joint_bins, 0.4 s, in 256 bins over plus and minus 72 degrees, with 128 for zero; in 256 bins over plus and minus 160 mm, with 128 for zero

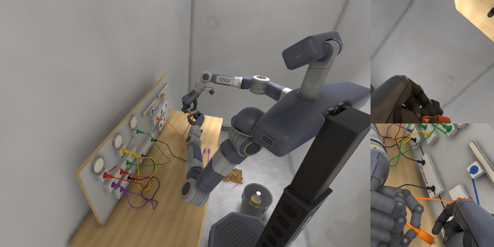R joints -1 86 -83 39 110 -65 -54, 602 98 198, 5 0 -100, 5 100 0, 11, tips 17 28 106, 18 64 107, 7 44 63, -10 43 57, -22 41 51. L joints 70 37 -101 95 -2 15 -58, 575 97 206, 98 -6 19, 6 100 0, 0, tips 18 -36 107, 19 -53 109, 7 -43 64, -10 -41 57, -22 -41 52. Torso joints 638. Base. Camera -244 697 878, 67 -45 -59, -55 -84 2

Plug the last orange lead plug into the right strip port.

127 131 130 124 128 124 128 31 128 130 128 128 125 128 128 128 133 128 128 131 128 128 130 128 128 128 128 128 128 128 1 128 127 127 128 128 128 128 127 128 128 128 128 128 128 128 128 128 128 128
